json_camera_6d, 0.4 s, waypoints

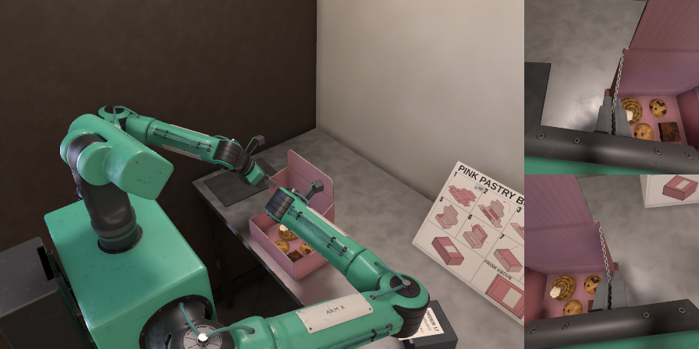R 166 143 1277, 55 31 78, 65 43 -63, 2. L 33 27 1446, 65 41 64, 39 55 -74, 2. Base. Camera 1083, -7 -79 -61
{"right": {"position": [0.166, 0.143, 1.277], "rotation": [0.528, -0.849, -0.031, 0.651, 0.428, -0.627], "gripper": 0.002}, "left": {"position": [0.033, 0.027, 1.446], "rotation": [0.656, -0.731, -0.191, 0.392, 0.545, -0.741], "gripper": 0.002}, "base": [0.000, 0.000, 0.000]}

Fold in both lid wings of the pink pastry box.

{"right": {"position": [0.150, 0.149, 1.287], "rotation": [0.544, -0.808, -0.224, 0.471, 0.516, -0.715], "gripper": 0.000}, "left": {"position": [0.029, 0.044, 1.438], "rotation": [0.494, -0.855, -0.159, 0.585, 0.462, -0.666], "gripper": 0.000}, "base": [0.001, 0.000, 0.000]}
